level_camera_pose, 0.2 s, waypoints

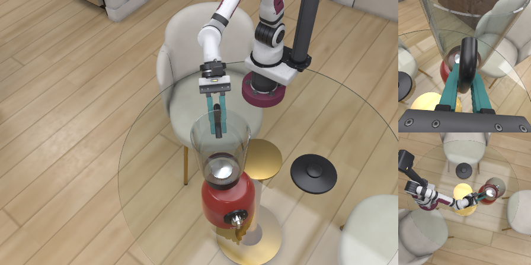R 0 735 555, 5 66 -75, -100 1 -5, 18. Camera 1030, -6 80 60, 100 7 0
R500684389505566425400501495018

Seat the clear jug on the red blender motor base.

R503683387508564423400501491000
